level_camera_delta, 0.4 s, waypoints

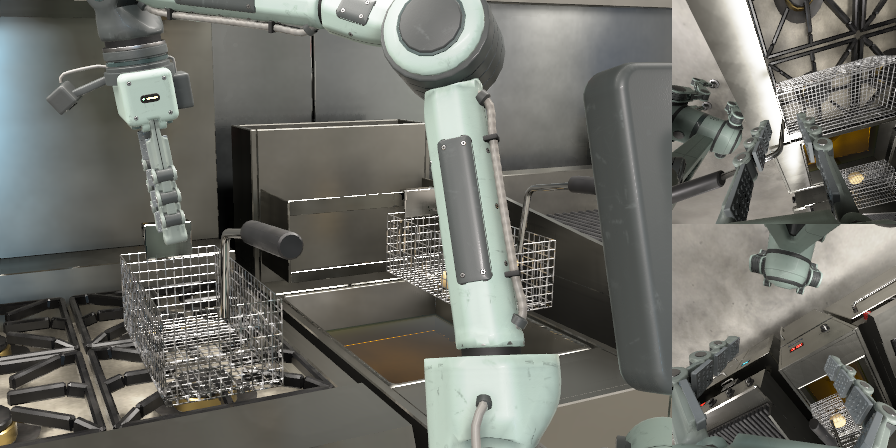R 405 115 725, 0 100 0, -93 0 36, 116. L -182 165 809, 12 99 11, -37 -6 93, 40. Camera 390, 0 21 98, 100 0 0

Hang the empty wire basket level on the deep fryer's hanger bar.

R500500500500500500500 L519571503504497473501
